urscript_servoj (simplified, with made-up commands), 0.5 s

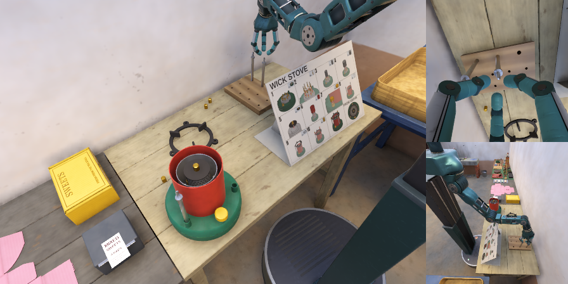R joints 6 35 70 -19 -70 -151, 624 -87 203, 0 0 -100, -83 55 0, 24, tips 0 -20 153, 18 10 153, -17 10 152. Torso joints 822. Base. Camera -160 551 707, 63 -28 -72, -49 -87 -9
servoj([0.0967, 0.6180, 1.2171, -0.3302, -1.2185, -2.6364])
rq_move(214)
set_thumb([0.000, -0.020, 0.153])
set_index([0.018, 0.010, 0.153])
set_middle([-0.017, 0.010, 0.152])
set_torso([0.822])
set_base([0.000, 0.000, 0.0000])

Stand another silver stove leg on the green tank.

servoj([0.0984, 0.6023, 1.1620, -0.3386, -1.1513, -2.6132])
rq_move(238)
set_thumb([0.000, -0.011, 0.153])
set_index([0.011, 0.006, 0.153])
set_middle([-0.011, 0.007, 0.153])
set_base([0.000, 0.000, 0.0002])
